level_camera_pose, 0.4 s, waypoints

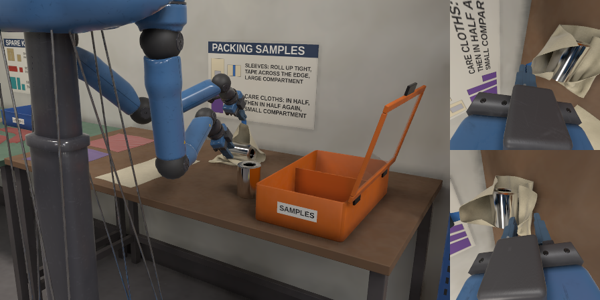R 21 486 1735, 40 72 57, -12 66 -74, 37. L 74 375 1870, 39 70 59, -39 71 -59, 2. Base. Camera 560, 0 27 96, 100 0 0
R505622684540572557488566426037 L519594717539570559461571441002 B500500500

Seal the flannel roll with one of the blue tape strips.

R501627692538573557459568439033 L519594717539570559461571441000
